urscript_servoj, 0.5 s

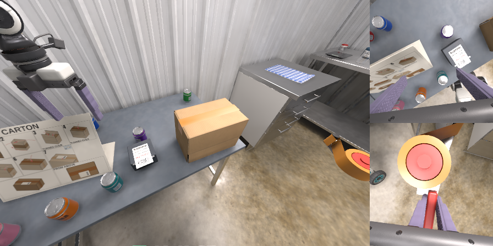R joints 76 92 -90 53 108 -76 -75, 311 -736 908, 15 8 -99, 54 -84 1, 22. L joints 100 62 -81 95 96 -107 34, 459 359 1083, 0 0 -100, 0 -100 0, 128. Torso joints 395. Base. Head 0 46. Camera 151 -1 1365, 70 0 -72, 0 -100 0
servoj([1.3183, 1.6010, -1.5643, 0.9165, 1.8905, -1.3239, -1.3096]) # right
rq_move(212) # right
servoj([1.7432, 1.0763, -1.4124, 1.6525, 1.6821, -1.8721, 0.6013]) # left
rq_move(1) # left
set_torso([0.395])
set_base([0.000, 0.000, 0.0000])
set_head([-0.0011, 0.7977])

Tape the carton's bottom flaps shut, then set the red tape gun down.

servoj([1.2848, 1.5924, -1.5949, 0.9089, 1.9434, -1.2769, -1.3297]) # right
rq_move(255) # right
servoj([1.7428, 1.0779, -1.4125, 1.6537, 1.6817, -1.8717, 0.6007]) # left
set_base([0.000, 0.000, -0.0004])
